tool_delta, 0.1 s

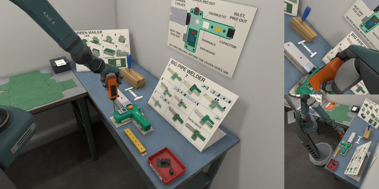R -134 490 713, 3 100 4, 76 -5 65, 37, tips 15 18 124, 21 72 125, 5 68 125. Base. Camera 1520, 1 61 80, 100 -1 0

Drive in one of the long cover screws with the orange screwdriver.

R500500504500500500485t505536488i499478493m500486495 B500500500
